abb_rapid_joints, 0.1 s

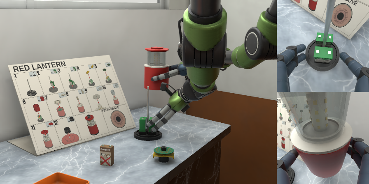R joints 29 23 59 74 -100 1, 679 -301 844, 81 50 -31, 52 -85 0, 89, tips 0 -53 146, 12 53 146, -12 53 146. L joints -54 28 43 -62 -40 -158, 561 -155 712, 57 45 -69, 61 -79 -1, 74, tips 0 47 146, 12 -45 147, -12 -45 147. Torso joints 587. Base. Camera -336 787 1095, 70 -68 -21, -69 -72 0
T_ROB_R: MoveAbsJ [28.9,23.3,59.0,74.4,-99.5,1.3], vmax, fine, tool0;
T_ROB_R: g_MoveTo 88.7;
T_ROB_R: Set_thumb [0.0,-52.7,145.5];
T_ROB_R: Set_index [11.5,52.9,146.0];
T_ROB_R: Set_middle [-11.5,53.3,146.1];
T_ROB_L: MoveAbsJ [-53.6,27.9,43.2,-61.9,-40.2,-157.9], vmax, fine, tool0;
T_ROB_L: g_MoveTo 74.5;
T_ROB_L: Set_thumb [0.0,46.6,145.5];
T_ROB_L: Set_index [11.5,-45.0,146.6];
T_ROB_L: Set_middle [-11.5,-45.0,146.7];
Set_torso [586.8];
Set_base [0.0,0.0,0.0];

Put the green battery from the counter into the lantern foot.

T_ROB_R: MoveAbsJ [28.9,23.3,59.1,74.4,-99.6,1.4], vmax, fine, tool0;
T_ROB_R: g_MoveTo 73.8;
T_ROB_R: Set_thumb [0.0,-18.6,141.5];
T_ROB_R: Set_index [11.5,25.5,144.3];
T_ROB_R: Set_middle [-11.5,24.8,144.7];
T_ROB_L: MoveAbsJ [-53.7,27.9,43.4,-61.7,-40.3,-158.1], vmax, fine, tool0;
T_ROB_L: g_MoveTo 77.5;
T_ROB_L: Set_thumb [0.0,47.8,145.5];
T_ROB_L: Set_index [11.5,-46.4,146.4];
T_ROB_L: Set_middle [-11.5,-46.4,146.5];
Set_base [0.1,-0.2,0.0];
